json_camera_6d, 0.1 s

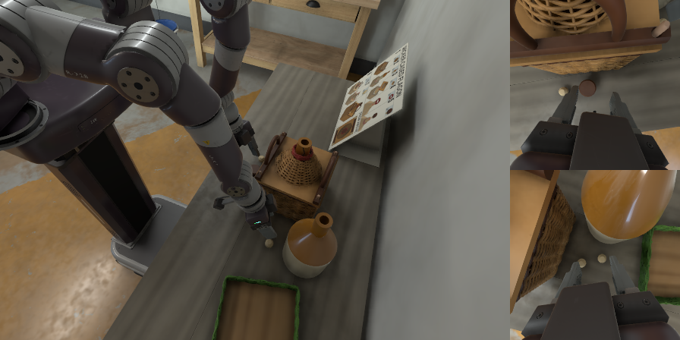R 38 146 724, 34 58 74, 9 76 -64, 54. L -22 -35 858, 34 72 61, -66 64 -40, 60. Base. Camera 766, 4 -59 -80
{"right": {"position": [0.038, 0.146, 0.724], "rotation": [0.934, -0.291, -0.206, 0.094, 0.759, -0.644], "gripper": 0.054}, "left": {"position": [-0.022, -0.035, 0.858], "rotation": [0.676, 0.268, -0.687, -0.656, 0.643, -0.395], "gripper": 0.060}, "base": [0.000, 0.000, 0.000]}

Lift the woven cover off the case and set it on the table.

{"right": {"position": [0.040, 0.136, 0.723], "rotation": [0.933, -0.346, -0.101, 0.203, 0.736, -0.646], "gripper": 0.054}, "left": {"position": [-0.031, -0.051, 0.829], "rotation": [0.576, 0.390, -0.718, -0.762, 0.574, -0.299], "gripper": 0.060}, "base": [0.000, 0.000, 0.000]}
